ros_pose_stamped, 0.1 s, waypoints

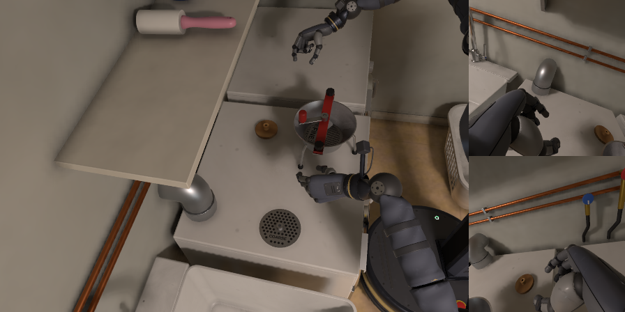R 537 -411 1055, 28 74 -61, 94 -35 0, 27, tips 15 18 124, 15 75 125, 7 43 74, -10 40 66, -21 39 59. L 535 53 1057, 28 -74 -62, -94 -35 0, 24, tips 15 -19 124, 15 -74 126, 7 -44 74, -10 -40 66, -21 -39 60. Base. Camera 591 599 1915, 15 -57 -81, -99 -7 -13
right_pose: {position: {x: 0.5368, y: -0.4113, z: 1.0546}, orientation: {x: -0.739, y: -0.511, z: -0.361, w: 0.250}}
right_gripper: {position: 0.0266}
right_thumb: {thumb_x: 0.0147, thumb_y: 0.0177, thumb_z: 0.1239}
right_index: {index_x: 0.0149, index_y: 0.0752, index_z: 0.1253}
right_middle: {middle_x: 0.0065, middle_y: 0.0434, middle_z: 0.0741}
right_ring: {ring_x: -0.0096, ring_y: 0.0399, ring_z: 0.0656}
right_little: {little_x: -0.0215, little_y: 0.0393, little_z: 0.0593}
left_pose: {position: {x: 0.5352, y: 0.0525, z: 1.0567}, orientation: {x: 0.739, y: -0.511, z: 0.361, w: 0.249}}
left_gripper: {position: 0.0244}
left_thumb: {thumb_x: 0.0152, thumb_y: -0.0194, thumb_z: 0.1242}
left_index: {index_x: 0.0145, index_y: -0.0740, index_z: 0.1257}
left_middle: {middle_x: 0.0067, middle_y: -0.0437, middle_z: 0.0743}
left_ring: {ring_x: -0.0098, ring_y: -0.0405, ring_z: 0.0661}
left_little: {little_x: -0.0214, little_y: -0.0388, little_z: 0.0597}
base: {forward: 0.0000, left: 0.0000, turn_left: 0.000}

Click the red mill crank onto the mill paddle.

finished: true
